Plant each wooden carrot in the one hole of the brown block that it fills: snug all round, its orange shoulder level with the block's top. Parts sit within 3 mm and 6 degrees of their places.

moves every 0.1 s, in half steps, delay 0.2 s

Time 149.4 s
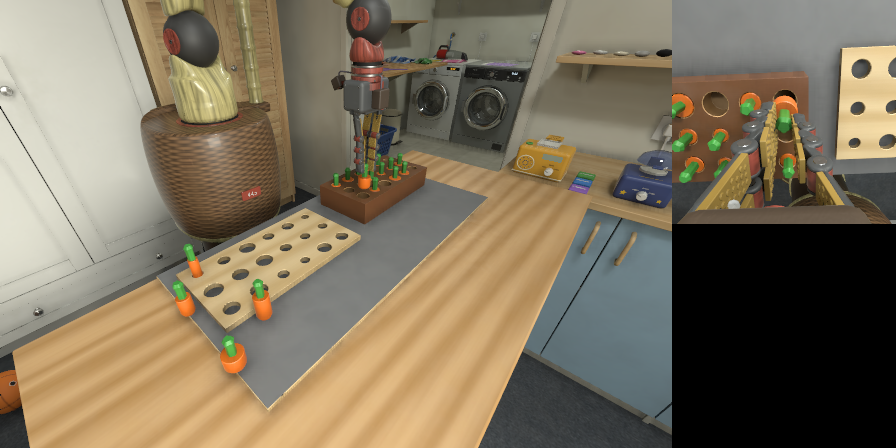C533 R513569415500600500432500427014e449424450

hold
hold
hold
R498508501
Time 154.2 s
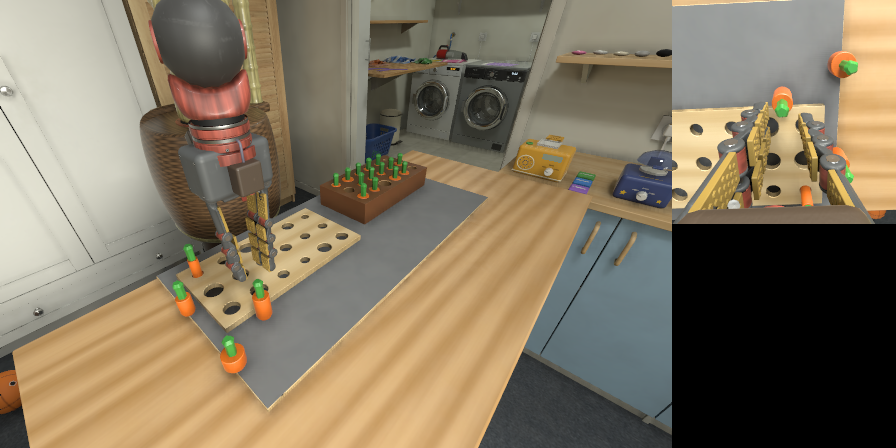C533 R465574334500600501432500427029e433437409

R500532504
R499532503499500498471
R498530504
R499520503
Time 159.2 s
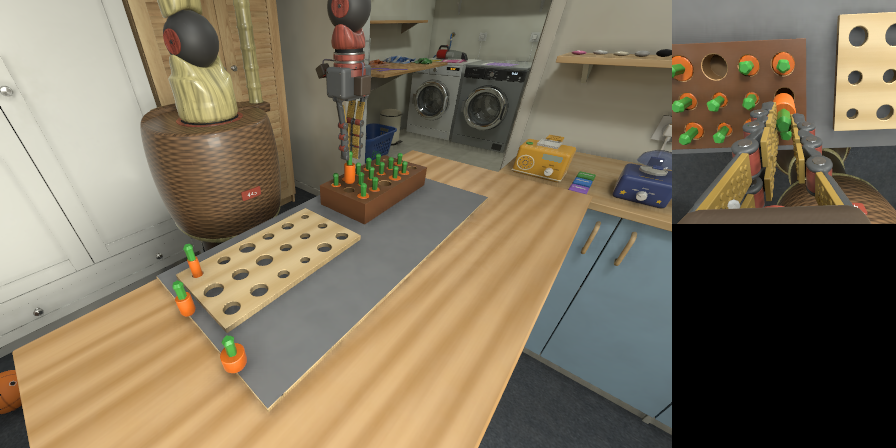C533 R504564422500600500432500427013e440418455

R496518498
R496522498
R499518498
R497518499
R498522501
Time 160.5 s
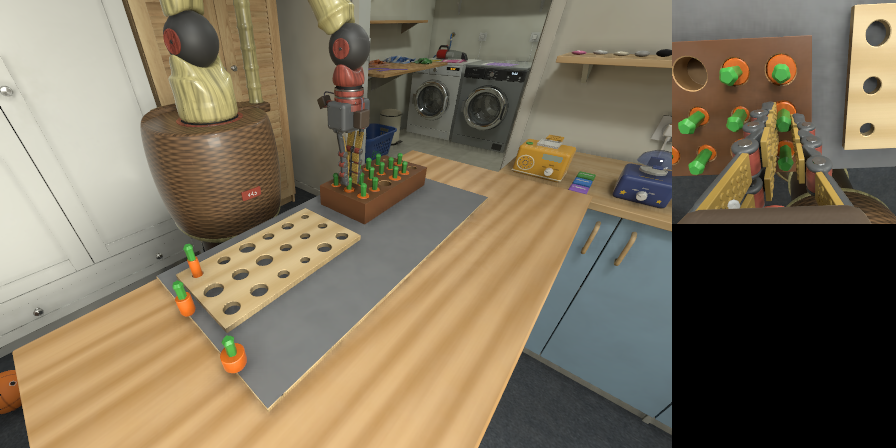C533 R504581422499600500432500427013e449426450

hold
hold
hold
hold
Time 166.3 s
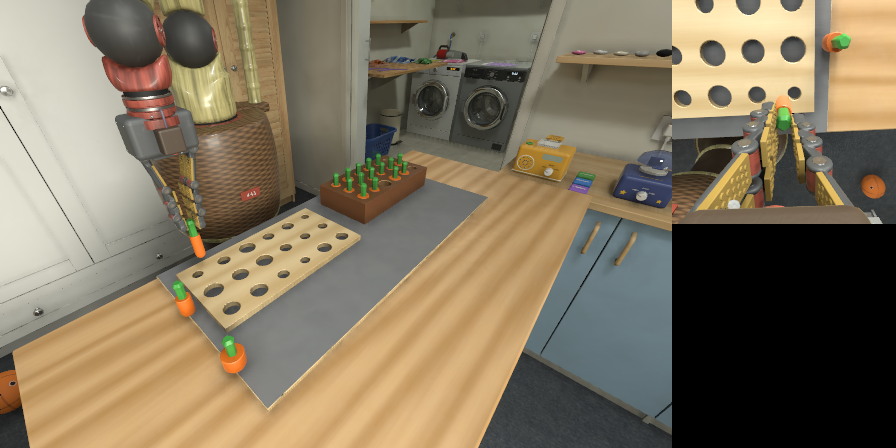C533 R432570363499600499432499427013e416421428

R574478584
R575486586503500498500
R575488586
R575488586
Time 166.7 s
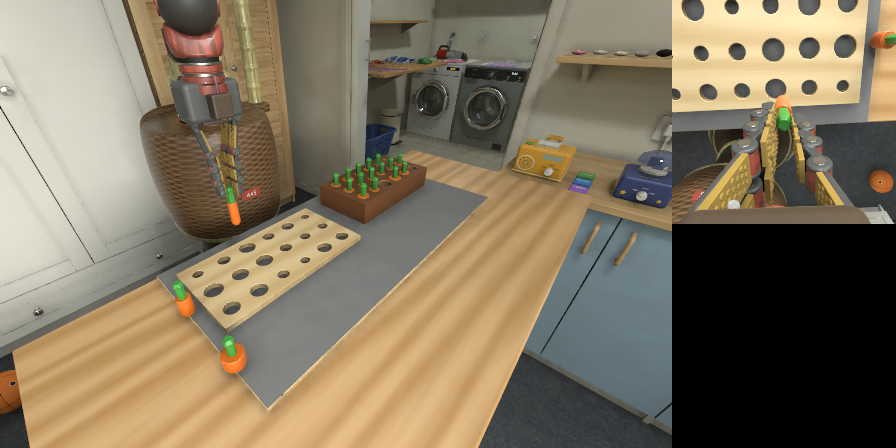C533 R448563379498600499432498427013e419415442

R574490589
R574488589
R573488587
R575488586
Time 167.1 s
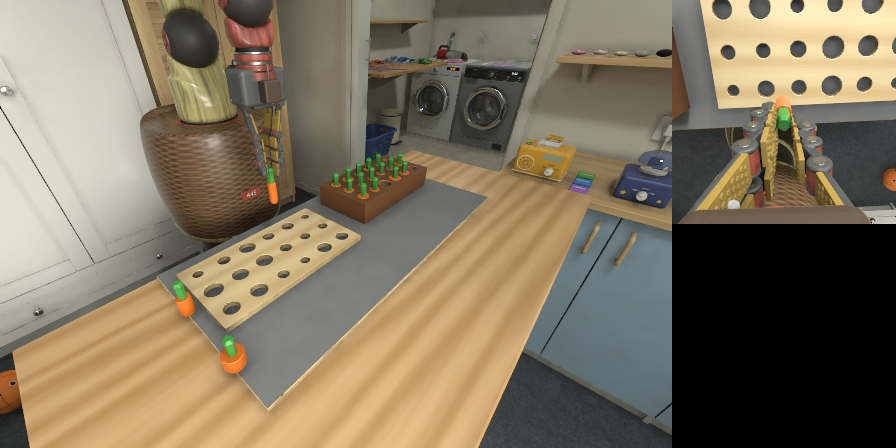C533 R464561397498600499432498427013e422413451

R573490587
R573490587
R574488584
R574488584
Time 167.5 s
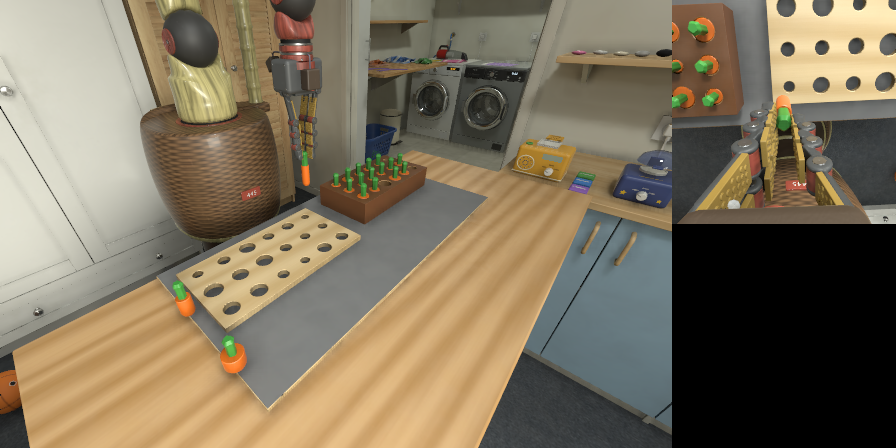C533 R480559414498600499432498427013e425412457

R572488585
R573490587
R573490587
R575488586
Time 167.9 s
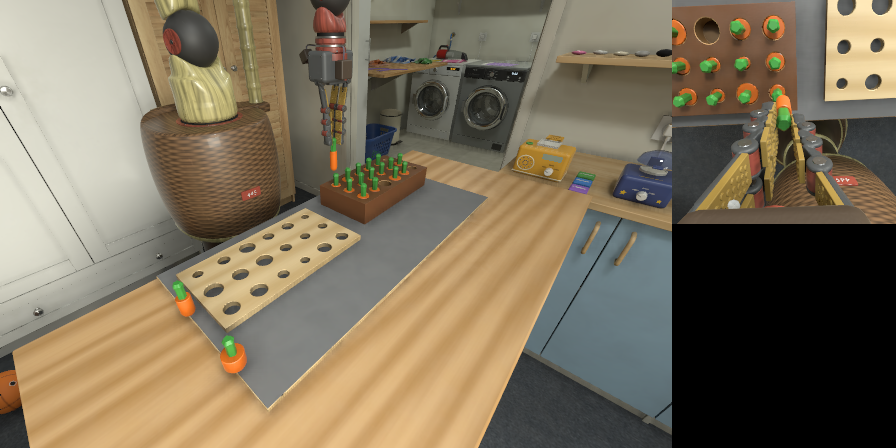C533 R496557431498600499432498427013e430412461

R572488585
R572488585
R572490585
R574494584
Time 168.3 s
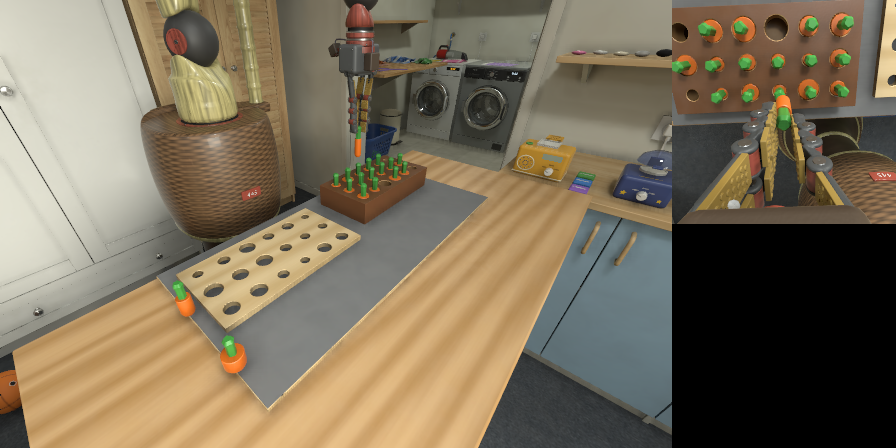C533 R513555448498600499432498427013e438413465

R573504582503500498500
R565522578
R555538565
R534540541502500496500
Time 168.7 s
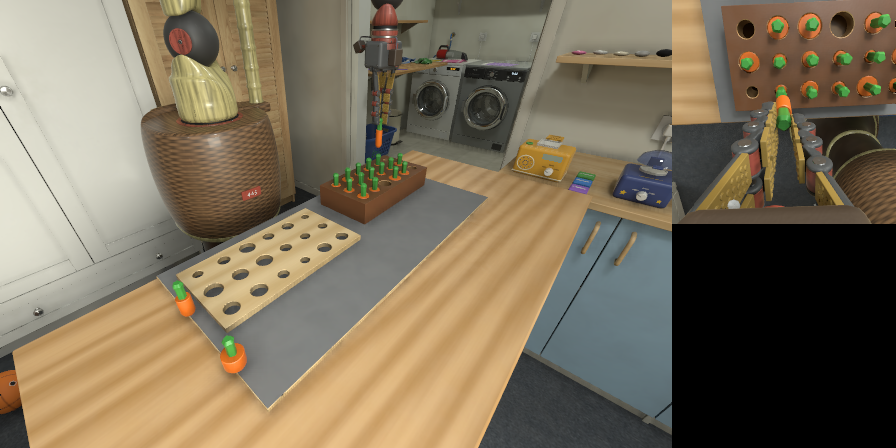C533 R529556465498600499432498427013e448416470

R512534516
R499516503
R496504500
hold
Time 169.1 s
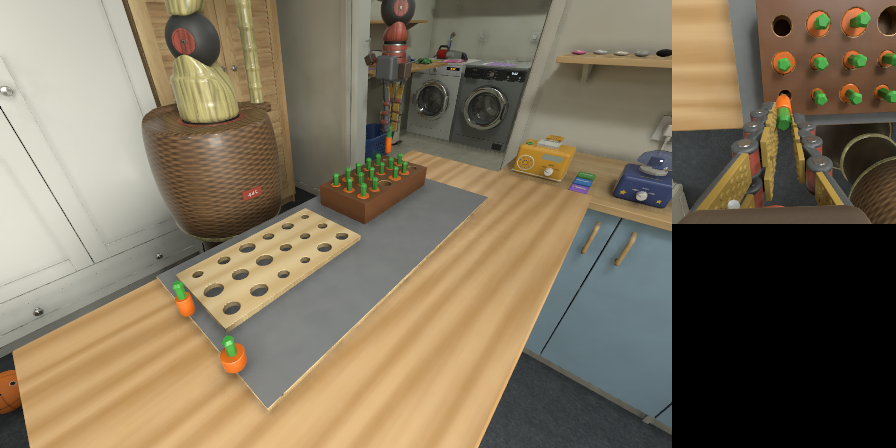C533 R535564472499600500432500427013e458421473

hold
hold
hold
R496496498
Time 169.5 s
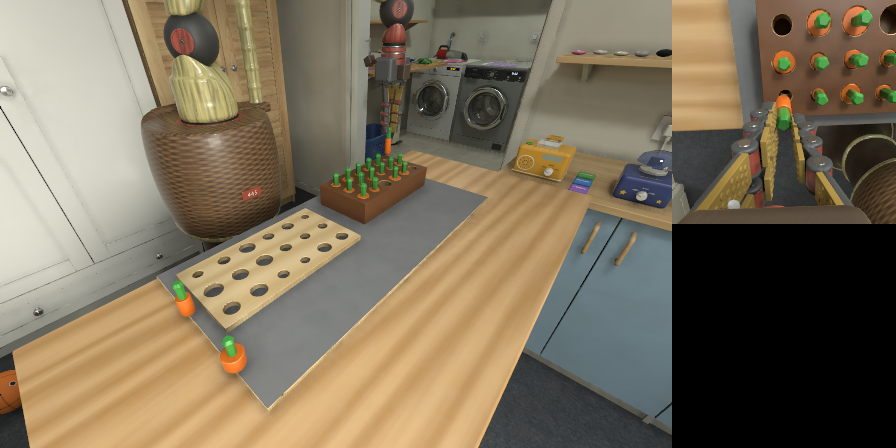C533 R535564472500600500432500427013e458422473

R495496496
hold
hold
hold
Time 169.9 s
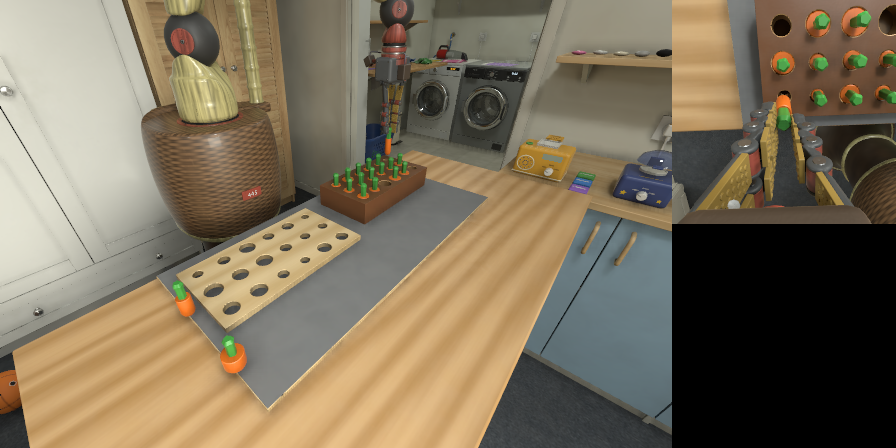C533 R535564472500600500432500427013e458422472

R496508500
R495518499
R495522499
R497518499
R498518501
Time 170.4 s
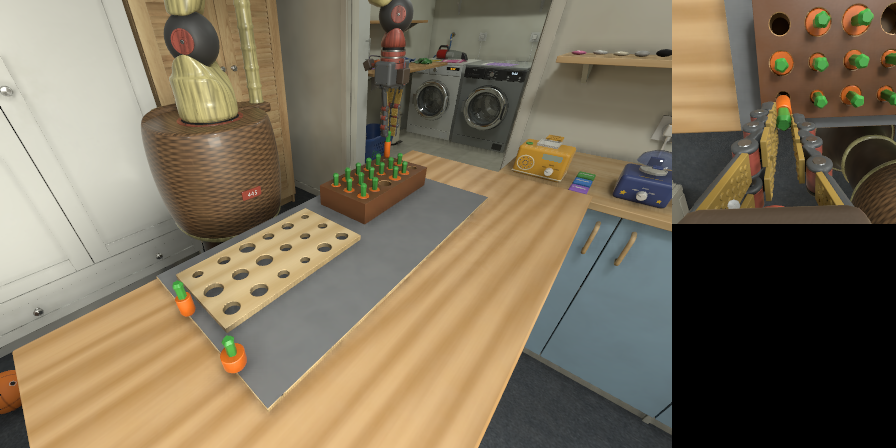C533 R535567472500600500432500427013e459423472

R498522501
R498530501
R497540499
R498540501
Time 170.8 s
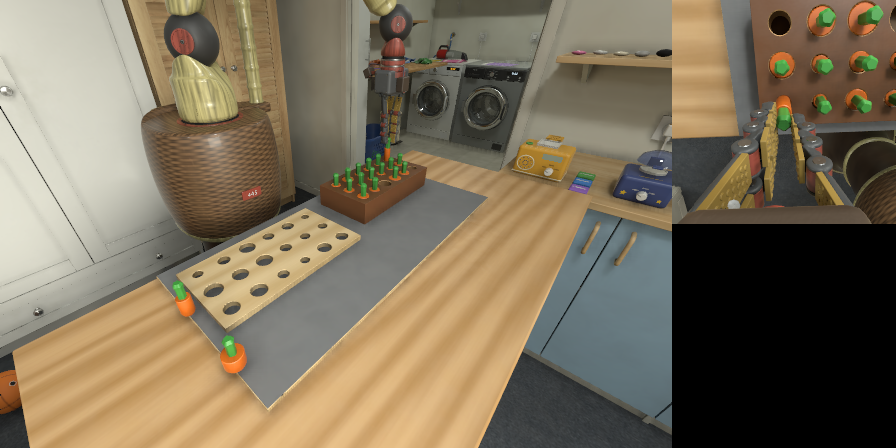C533 R535572472500600500432500427013e462425472

R498534501500500500516
R498520501
R497508499
R497500499
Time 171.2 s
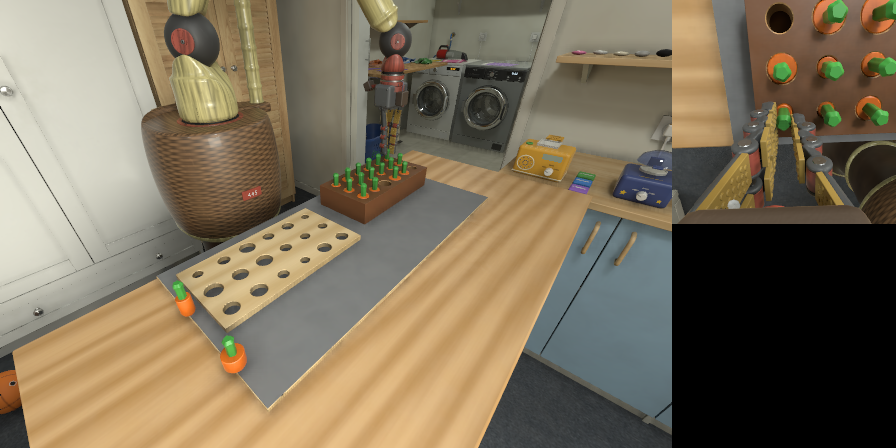C533 R535581472499600500432499427013e467430472

hold
R497498499
hold
hold
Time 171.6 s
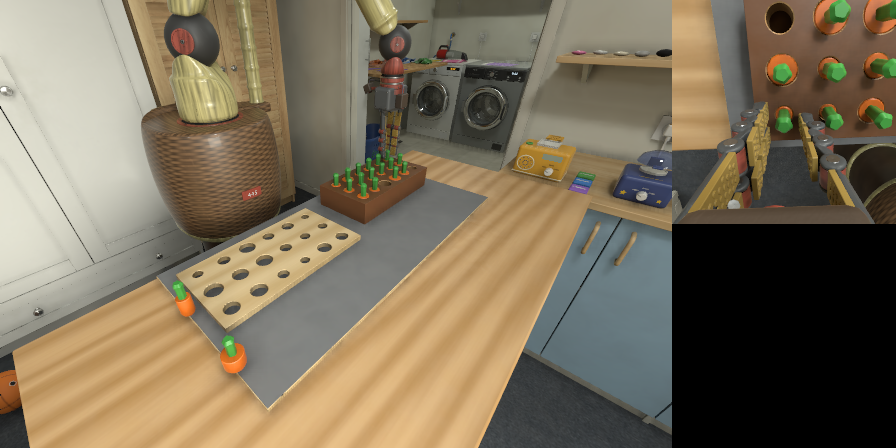C533 R535582472499600500432500427029e468431472

hold
R496480500
R495460499
R487438487
R476430468
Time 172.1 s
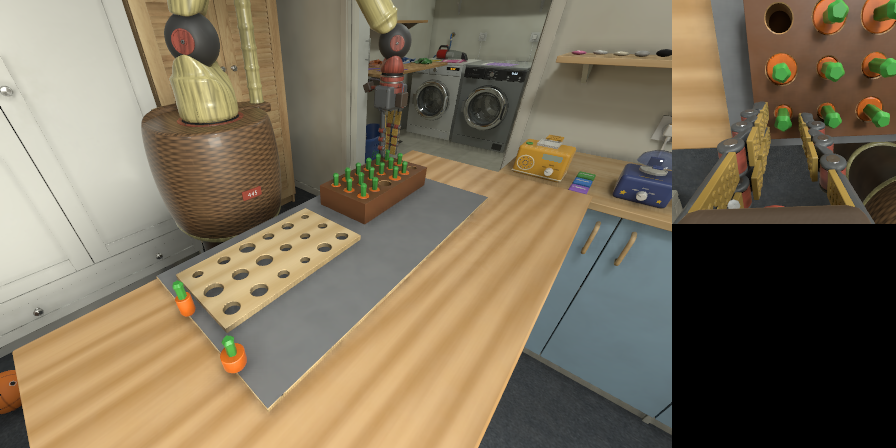C533 R535580472499600500432500427029e467430472

R455448441
R441476421500500500500
R432496410
R434500409
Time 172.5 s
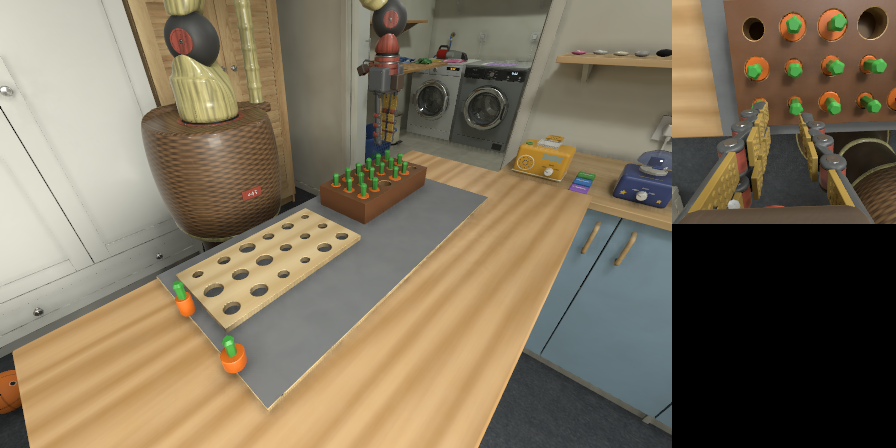C533 R528568463500600500432500427029e458422470

R431500408
R431500408
R431500408
R431500408
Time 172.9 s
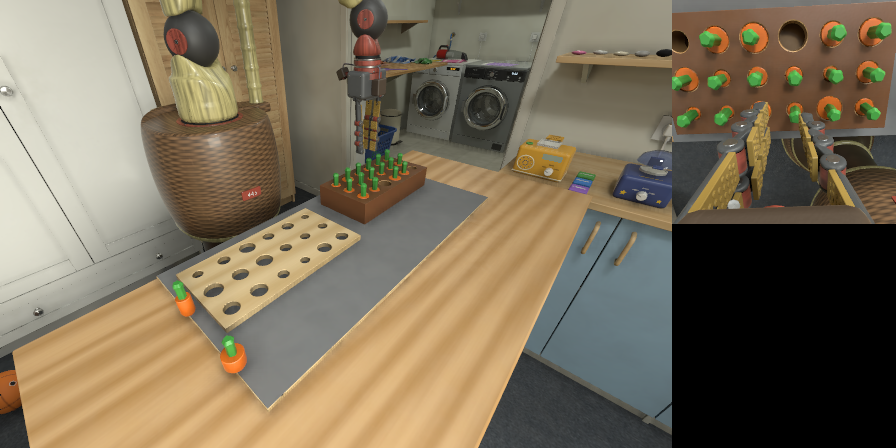C533 R514569444500600501432501427029e449419462

R431500408
R430502407
R430500407
R431500408497500502500
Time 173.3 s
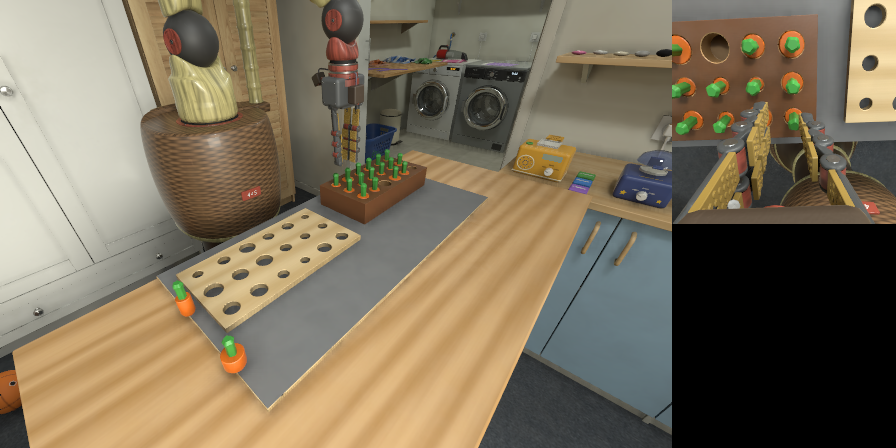C533 R500569426501600502432501427029e442417456

R431500408
R431500408
R430500407
R430500407
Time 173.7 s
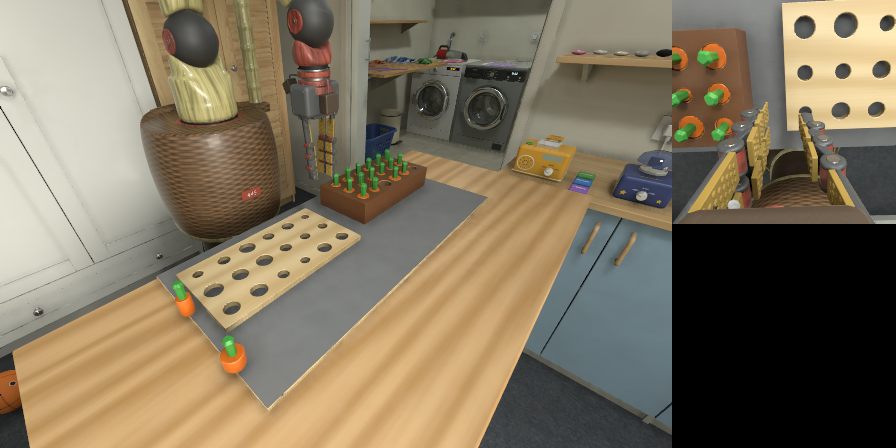C533 R487569409500600501432501427029e436417449

R430500407
R431500408
R431502408
R433500407
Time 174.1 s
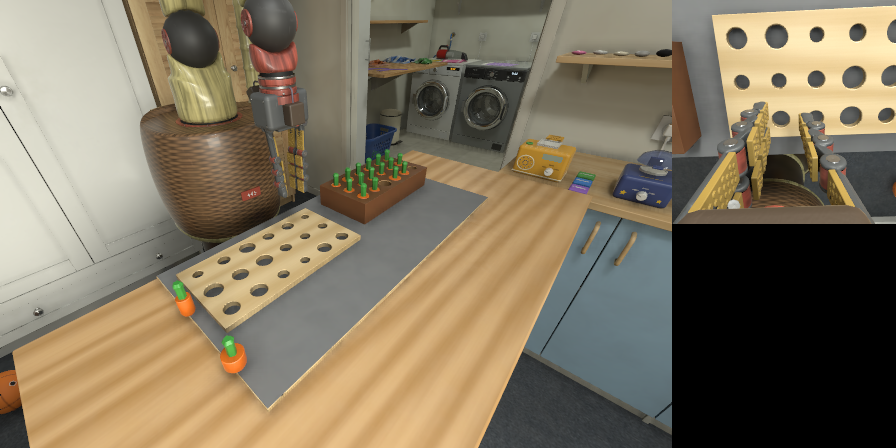C533 R471570388501600501432501427029e431418440

R431500408
R430500407
R430500407
R431500408
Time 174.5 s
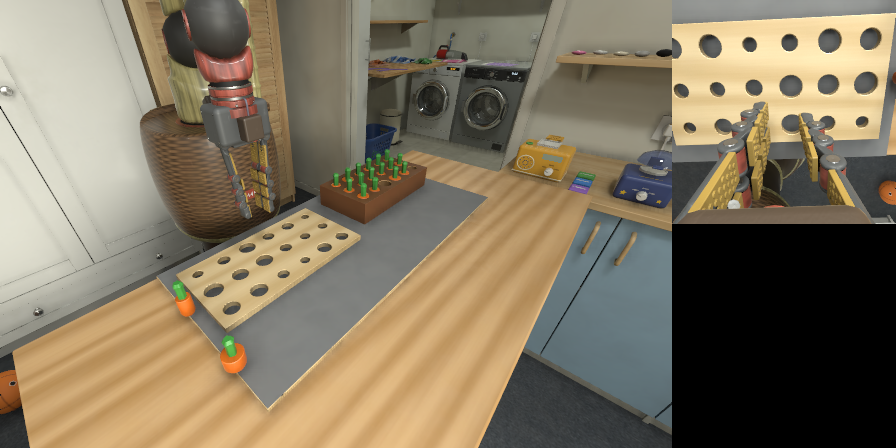C533 R457570369501600501432501427029e427420431

R432500410
R434502409
R437506414
R443512424
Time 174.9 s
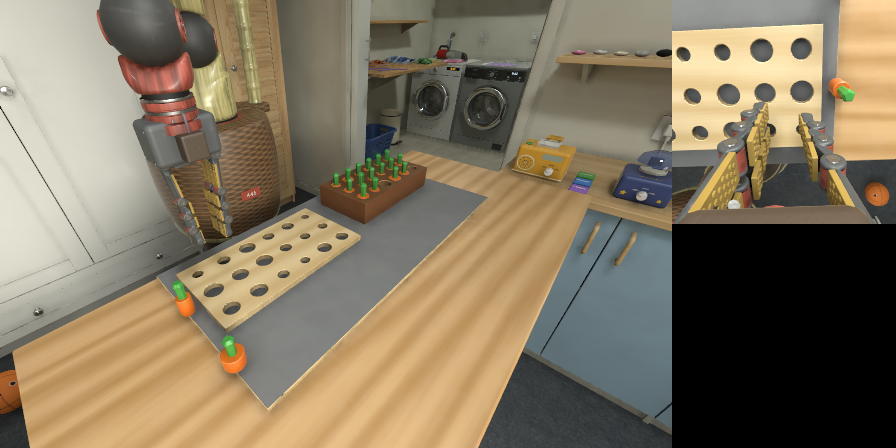C533 R444571353501600501432502427029e422424420

R462520448
R481524476
R495516496
hold
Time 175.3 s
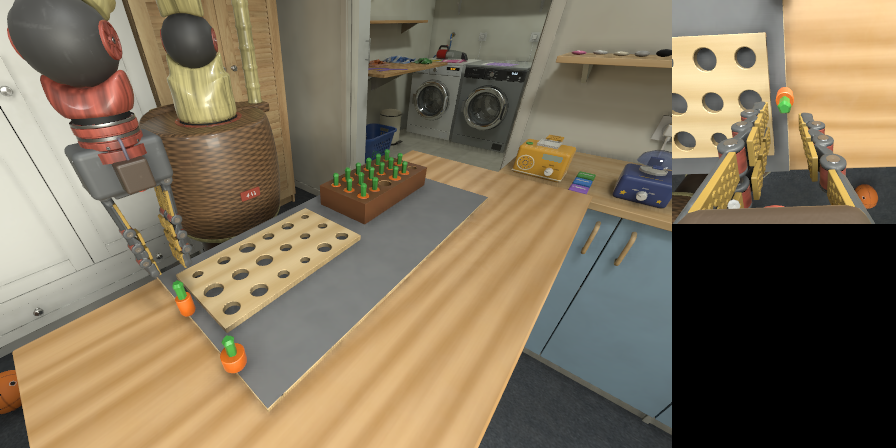C533 R432574337501600501432502427029e418429410

hold
R499496503498500501500
hold
hold
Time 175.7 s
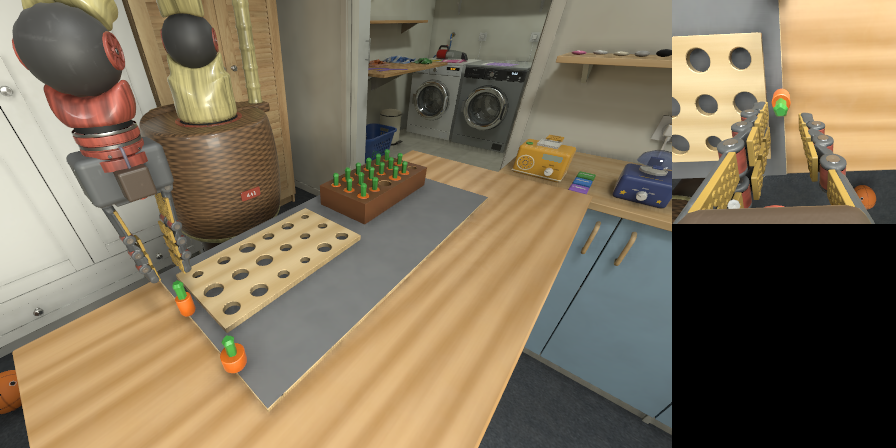C533 R432576336500600501432500427029e418431408

hold
hold
R502496503
R503496505
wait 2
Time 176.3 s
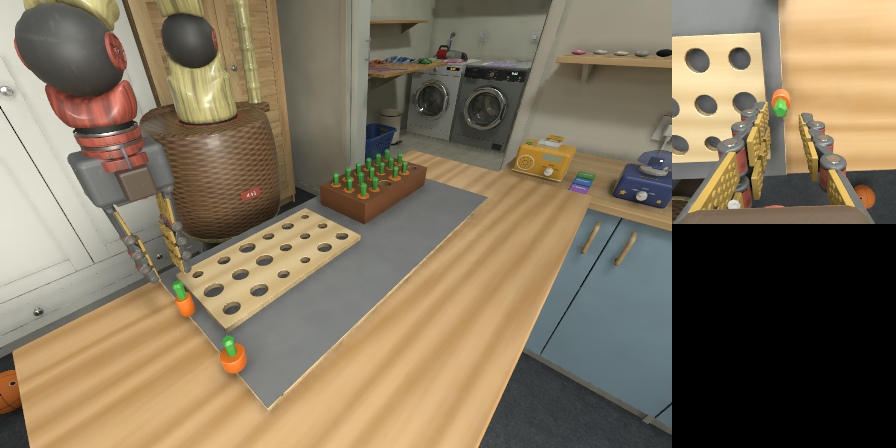C533 R432576336500600500432500427029e418431408

hold
R501508506
R502522508
R502532508
R502532503500500500471
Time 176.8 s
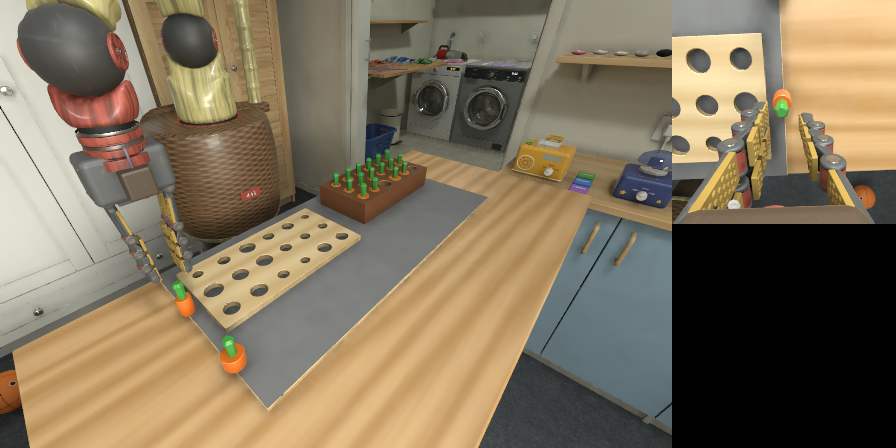C533 R432577337500600500432500427029e418431408

R499530503
R499522503
R499510503
hold
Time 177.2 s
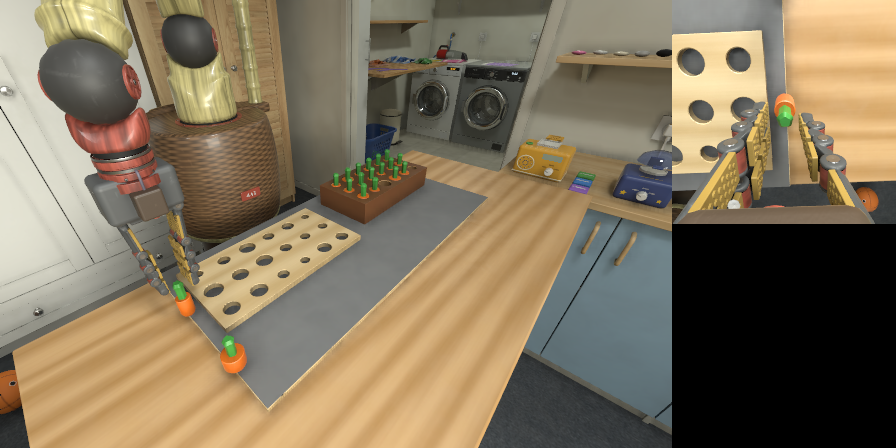C533 R432583337500600501432500427029e419435405

hold
hold
hold
hold
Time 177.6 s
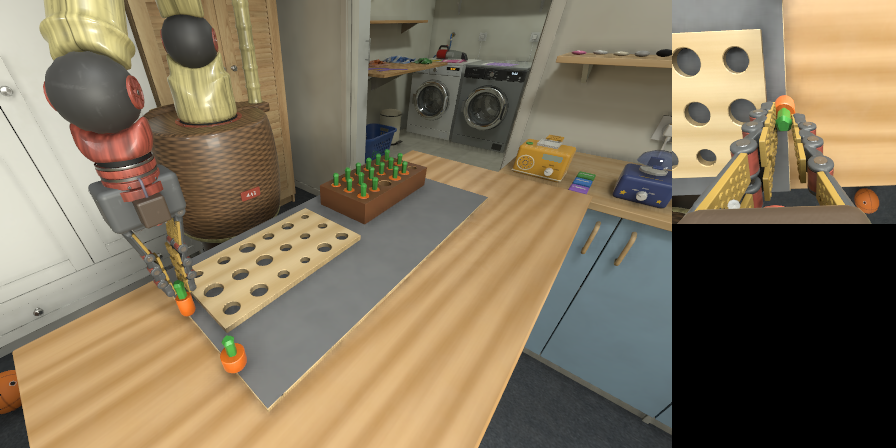C533 R432586337500600501432500427014e419436404

R501480502
R504462507
R519448524
R539446546
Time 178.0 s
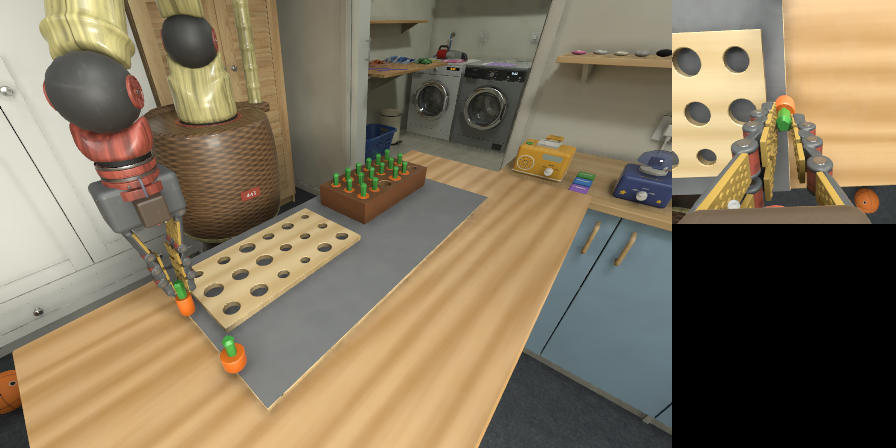C533 R432585337500600501432500427013e419435405

R560454565
R571464576
R575474583
R575478583
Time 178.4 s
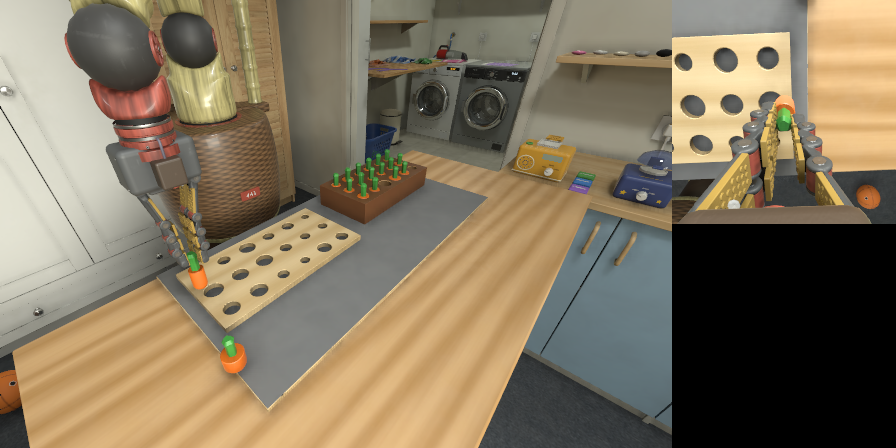C533 R440575345499600500432499427013e422427414

R576480585
R576480585
R578480584
R577482582
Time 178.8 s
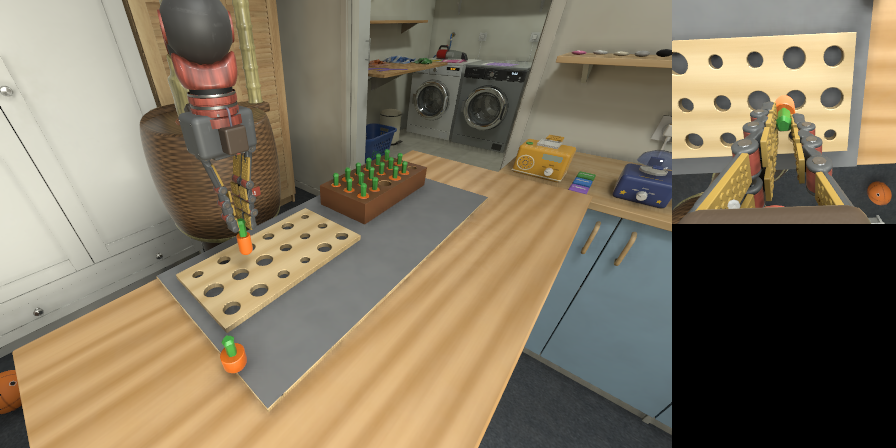C533 R454571359499600500432499427013e428422425

R577482582
R577480582
R575480583
R575480583
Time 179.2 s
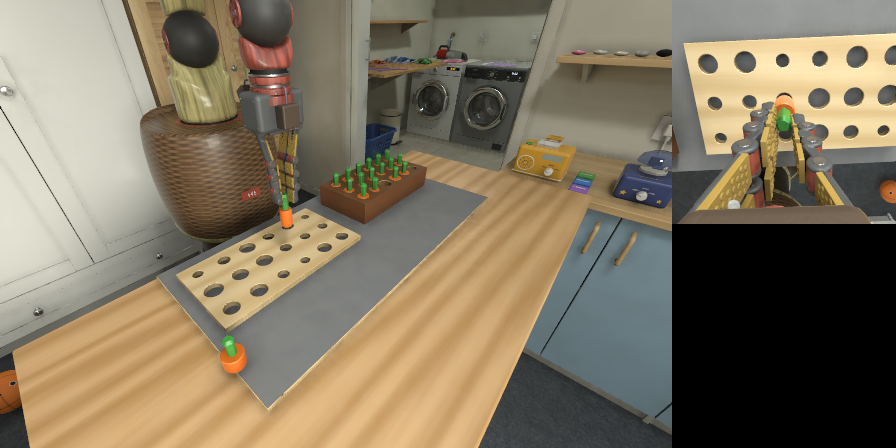C533 R473567378499600499432499427013e433419435

R575482583
R577482582
R577482582
R577480582
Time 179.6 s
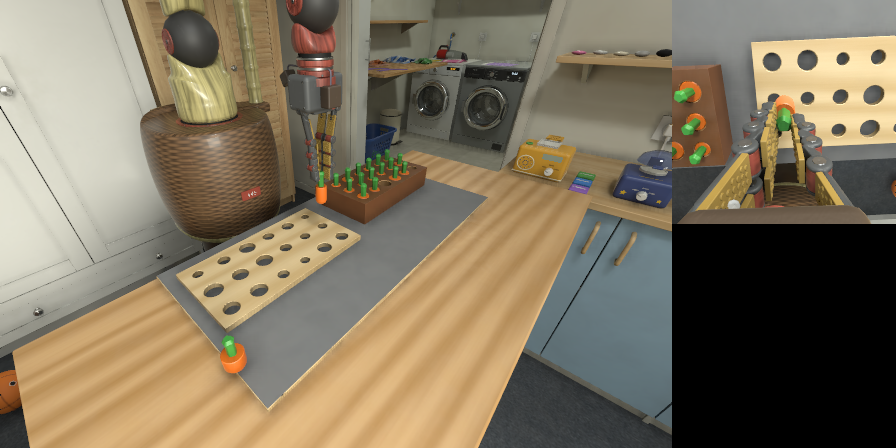C533 R488564393498600499432498427013e438417444

R577480582502500496500
R577480582
R574480581
R576480580
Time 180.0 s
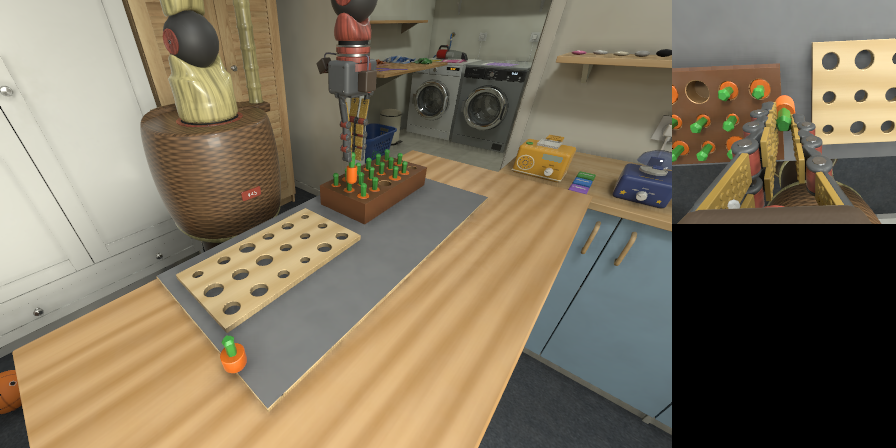C533 R507560412499600499432498427013e443416451

R576480580
R577482582
R577482582
R577484582
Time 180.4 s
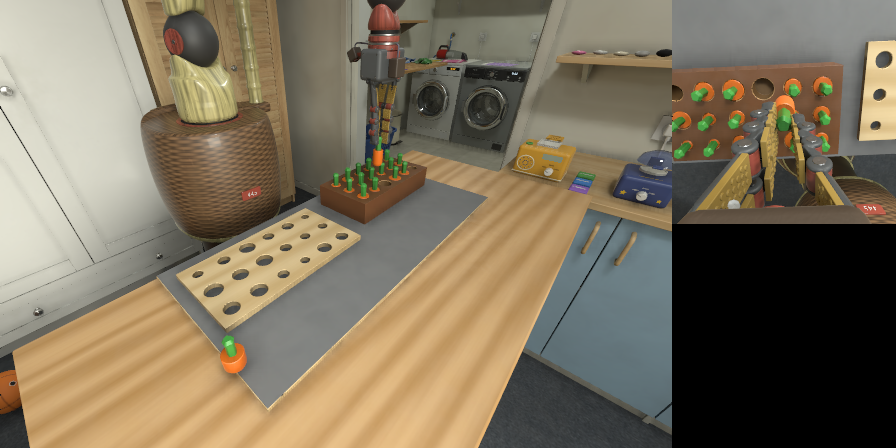C533 R524556429499600499432499427013e450417457

R576494580
R575508579
R563534567
R547554551
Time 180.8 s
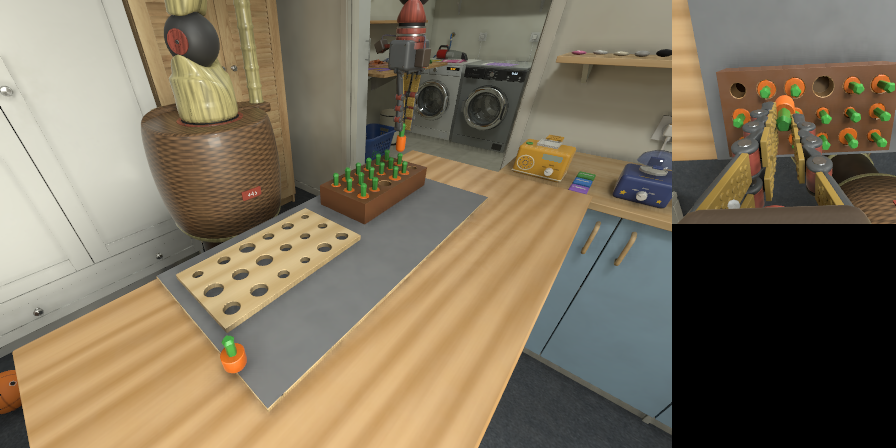C533 R541554446499600499432499427013e459420462

R525554527
R508538509
R498518501
Re508520498
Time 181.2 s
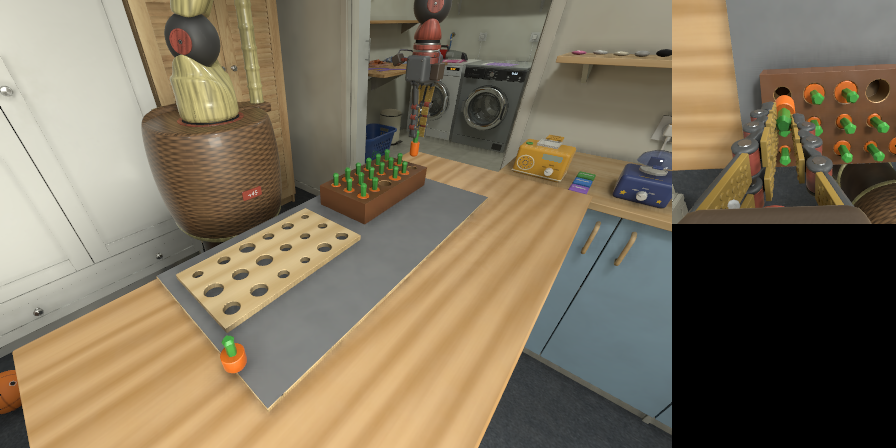C533 R552564456499600499432499427013e470427466

hold
hold
R500510500
R499520498
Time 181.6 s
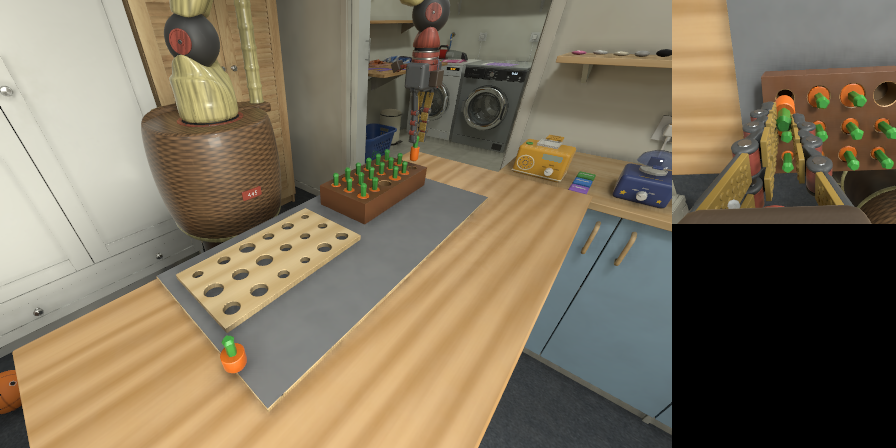C533 R552566457500600500432500427013e471429466

R497524499
R499518498
R497518499
R496520500
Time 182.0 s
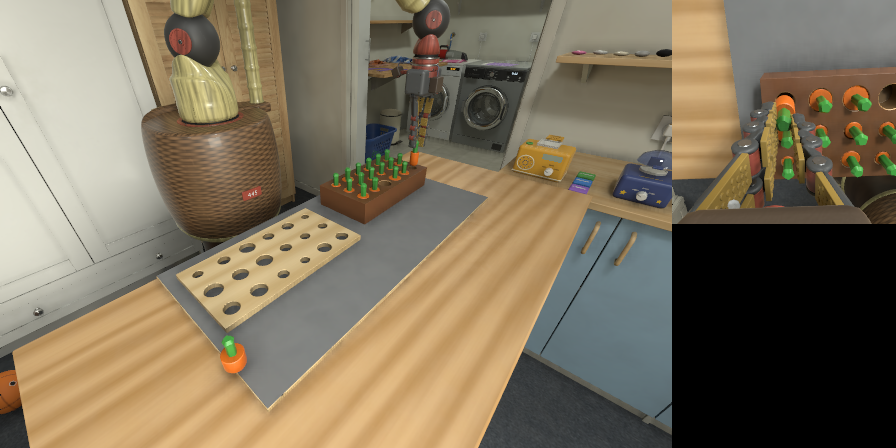C533 R552570456499600500432500427013e473431465

R497524502
R498528501
R498528501
R497524499502500499516
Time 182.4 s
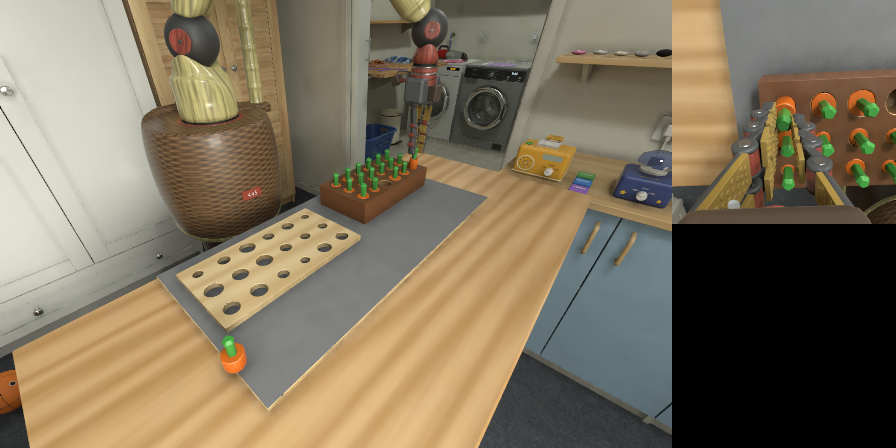C533 R552574456500600500432500427013e475433465

R497516499
R498512501
R498506501
R498502501
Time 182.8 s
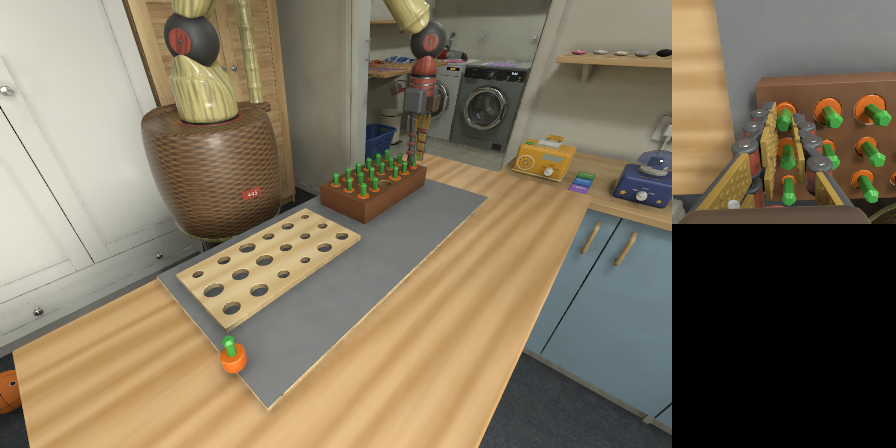C533 R552580456500600500432500427013e478436465

hold
hold
hold
hold
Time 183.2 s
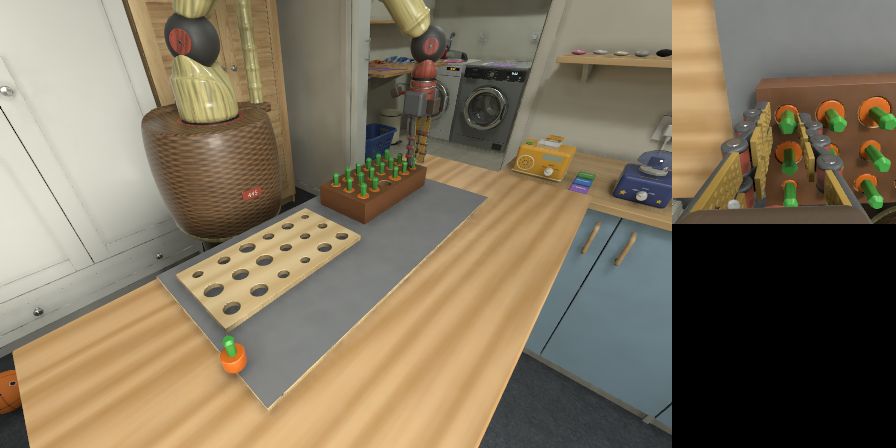C533 R552582457500600501432500427029e478437465

hold
hold
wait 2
R495496499
R493496497
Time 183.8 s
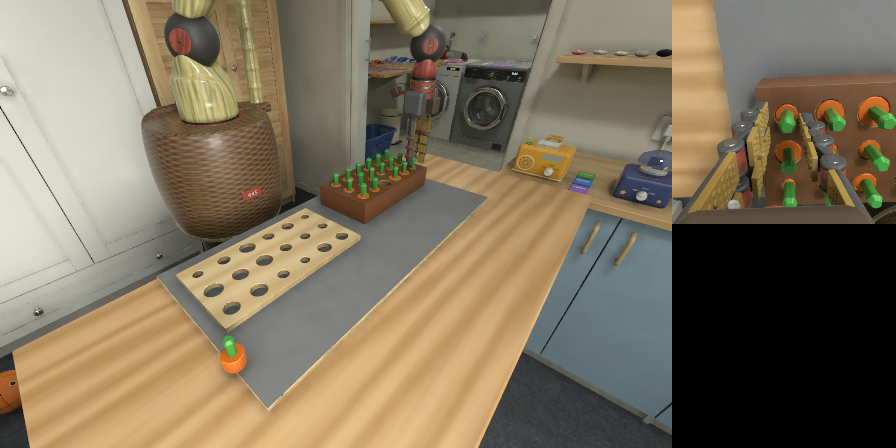C533 R552582456500600501432500427029e478437465

hold
hold
hold
R498480501
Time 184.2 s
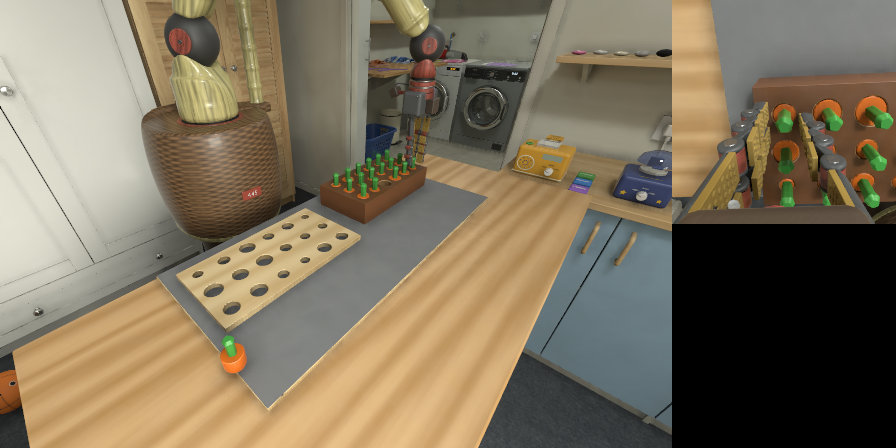C533 R552582456500600501432500427029e478437464

R496460498
R488438484
R473432467
R459448439
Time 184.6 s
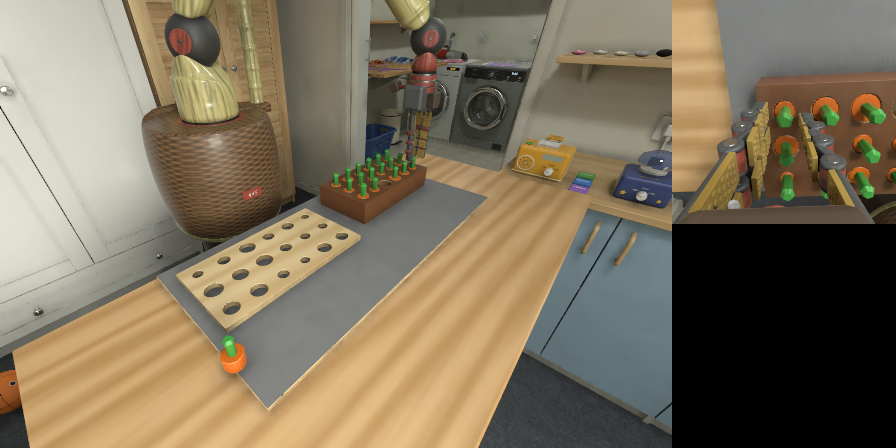C533 R552577456500600500432500427029e476435465

R445476416
R441498405
R442502402498500501500
R440502403
